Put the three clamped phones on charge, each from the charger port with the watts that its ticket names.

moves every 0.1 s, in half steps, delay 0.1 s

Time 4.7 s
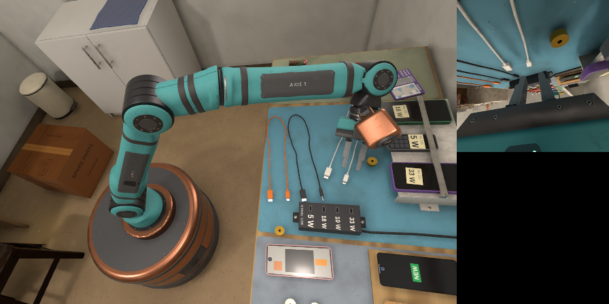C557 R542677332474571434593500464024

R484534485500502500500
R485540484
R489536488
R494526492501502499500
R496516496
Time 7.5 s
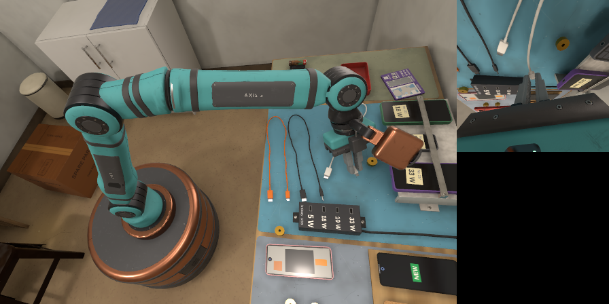C557 R543672327519589459593497538011

R514498491493398472500
R515500489482402466500
R519504488472406462500
R528506487468420464500
R539506486470440468500
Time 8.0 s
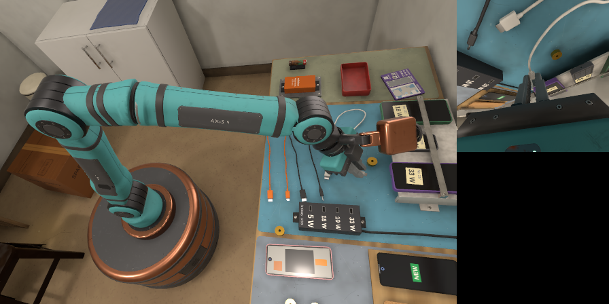C557 R547672325556580482544490589011

R542506489476462476500
R534502492486480485500
R520500496494490492500
hold
R503498500
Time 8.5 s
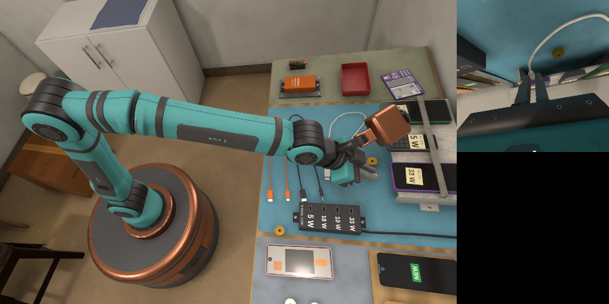C557 R554674323573568489516500599011

hold
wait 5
R497496503
hold
hold
hold
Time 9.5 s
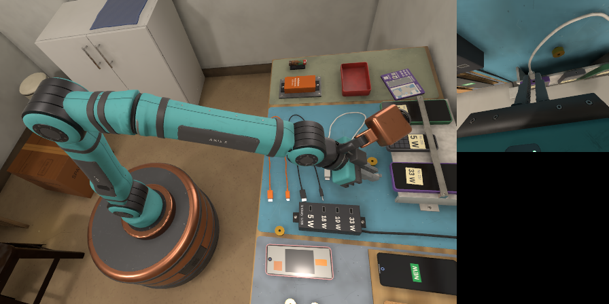C557 R554674323573567489515499599011

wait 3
R501496499500500508500
R505496497502500518500
R512494495505500539500
R515492495507500555500
R514490496506498548500
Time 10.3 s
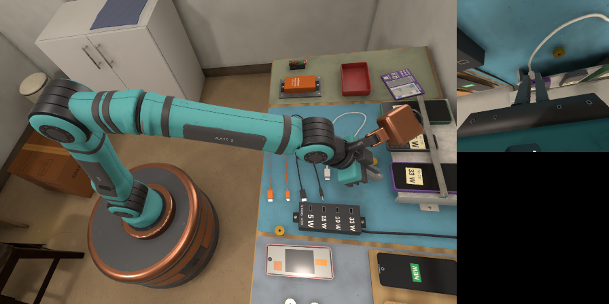C557 R556674323564576491515500599011

R510492498
hold
R500494500
hold
hold
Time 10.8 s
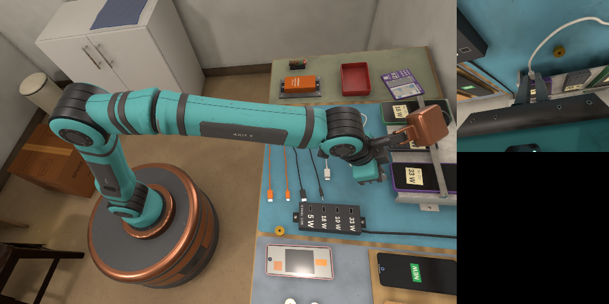C557 R557673322550586493514500599011

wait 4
R500496503500500497500
R503496503500500492500
R507498501499502489500
R511498499
R517498499500500494500
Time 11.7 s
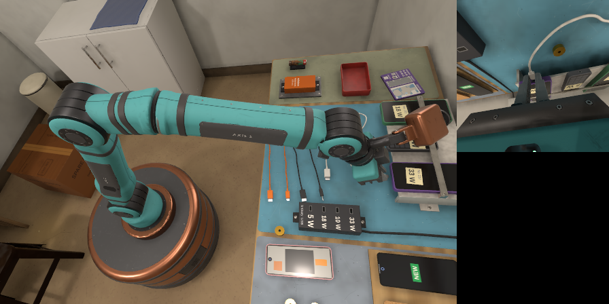C557 R558673322552585493514500599011

R518498498
R515498498500500497500
R513498498
hold
hold
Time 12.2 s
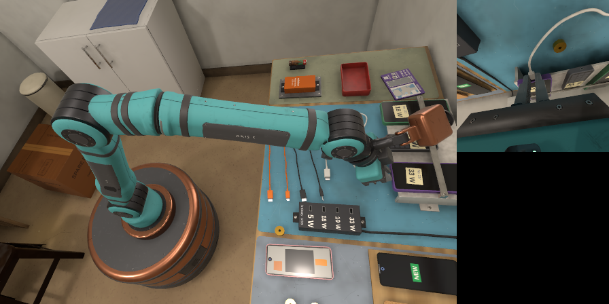C557 R561673322554584492515499599011

hold
R508498500
R511498499
R514500499
hold
R508500500
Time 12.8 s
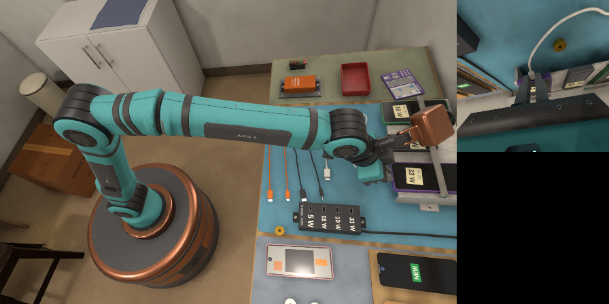C557 R561673322553584492515499599011

R503500500
R499500501
R496498502
hold
hold
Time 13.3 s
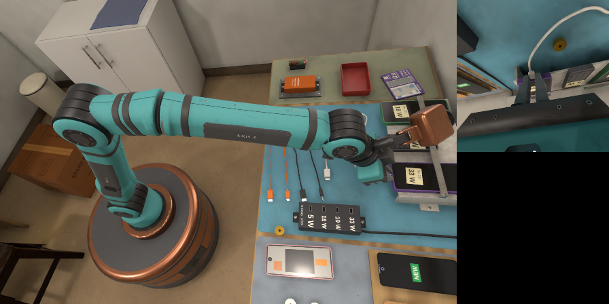C557 R562673322555583492515499599011

R496498502500500500513
hold
hold
hold
hold
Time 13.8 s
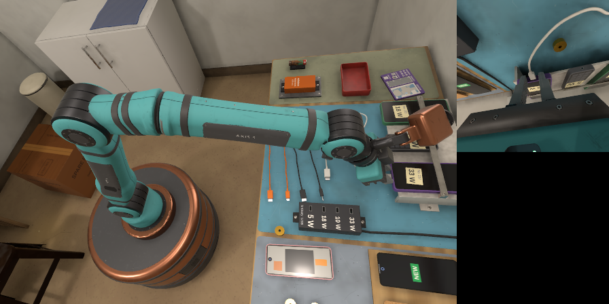C557 R561673322555583492515499599024

hold
R496492502
R490486502500502500500
R476470503500506500500
R461458505501514501500
R438456506506534505500
R420462506508554512500
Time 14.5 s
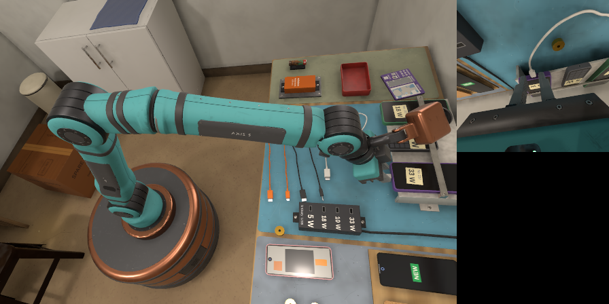C557 R559670322555583491518499598024

R412478505508576515500
R414490504504588517500
R417502503498596511500
R421506502489598506500
R422510503482596500500
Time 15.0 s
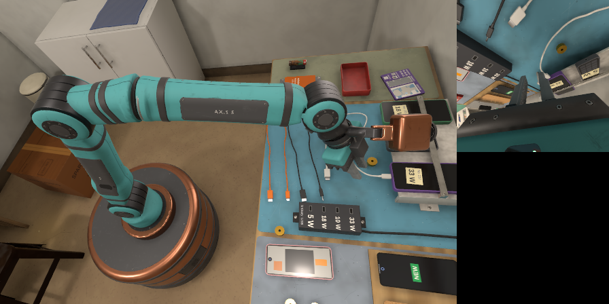C557 R544666323540588475557498582024

R424512502474594493500
R424518502468588488500
R426524501465580485500
R438532498468564488500
R454538494473546492500
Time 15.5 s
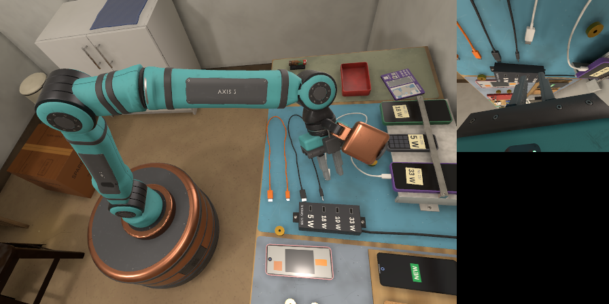C557 R527669323514580441597502525024

R473536492481528497500
R487528494489516501500
R493514496
hold
hold
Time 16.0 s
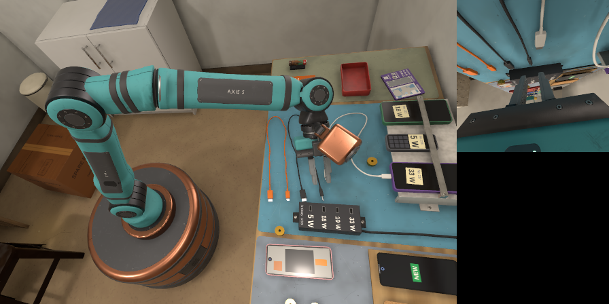C557 R521676322502571430600500503024

hold
hold
hold
hold
R499498499
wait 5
R497502497
R497510495
R499526489
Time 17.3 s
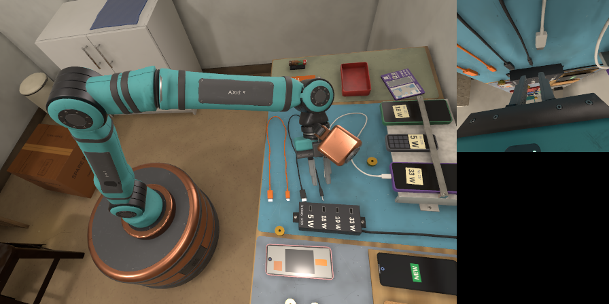C557 R521676322502571430600500503024

R499540486
R499544486499500499500
R498542487
R498528493
R498516496
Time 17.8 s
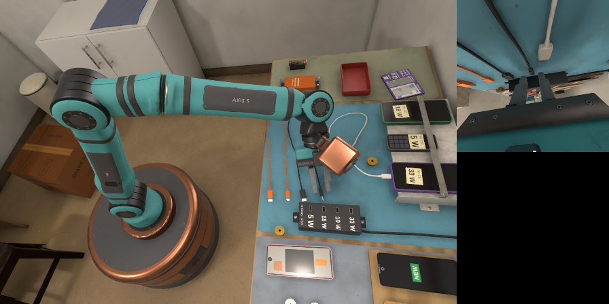C557 R521683319502571429600500503024

R499506499
hold
hold
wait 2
R497498500501500499476
hold
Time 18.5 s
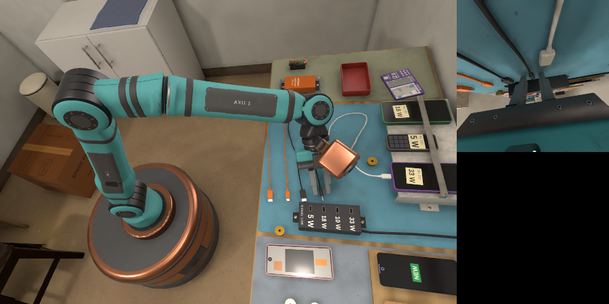C557 R521686319502570429600500503024

hold
R499496499500500500500
R500494500
R499488501500498500500
R500472506503494497500
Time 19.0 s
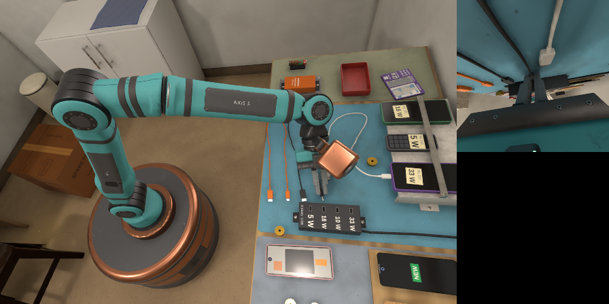C557 R521686319502571429600499503008

R503450511505490494500
R514434523511478494500
R529432539517460496500
R544442553521438500500
R557458562523418504500
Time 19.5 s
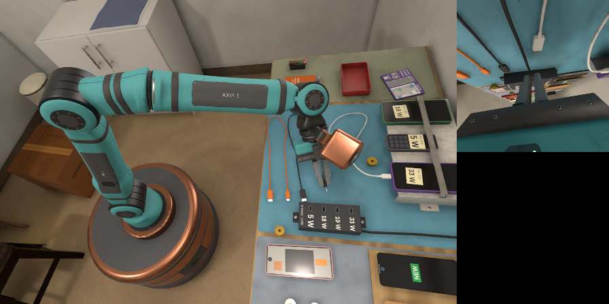C557 R523677322511574434599497513008

R563474567519406506500
R566486570514398502500
R566492570505396497500
R566496570501398490500
R569498570492404485500
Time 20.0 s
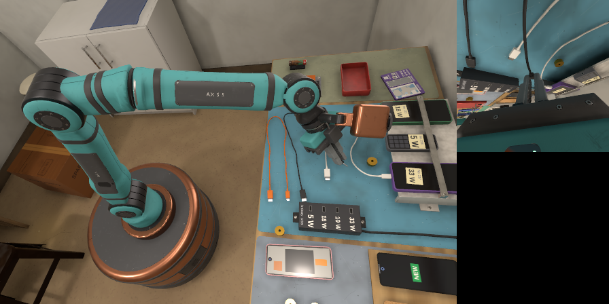C557 R537672337545581463567496574008

R573504568488410481500
R574506558486426480500
R573506541488448481500
R561504522491468486500
R545502510
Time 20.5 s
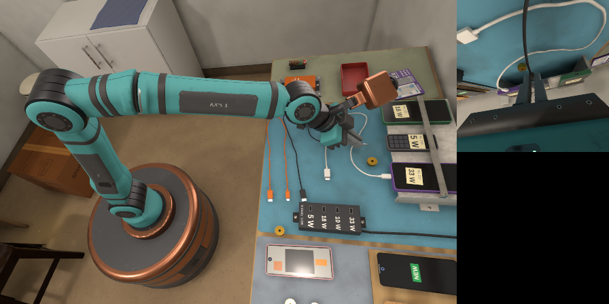C557 R552673348567573487520498598008

R524500503498492496500
hold
hold
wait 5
R501498499
R504498496
